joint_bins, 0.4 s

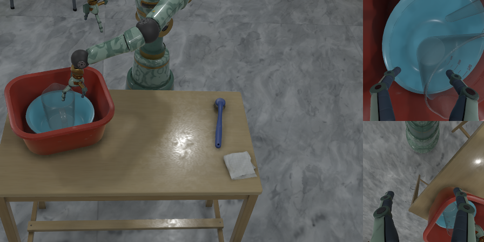R joints 89 23 -79 113 90 -100 -2, 324 -2 252, 0 0 -100, -3 100 0, 83, tips 0 -50 96, 0 49 97. L joints 89 27 -109 56 -85 59 20, 548 175 126, 22 -4 -97, 96 -17 23, 66, tips 0 39 96, 0 -38 97. Torso joints 475. Camera 1210 1283 1399, -52 -45 -73, -73 68 10

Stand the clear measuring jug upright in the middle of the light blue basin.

128 128 128 128 128 128 128 255 128 128 128 128 128 128 146 135 132 142 131 145 132 204 128 128 128 128 128 128 128
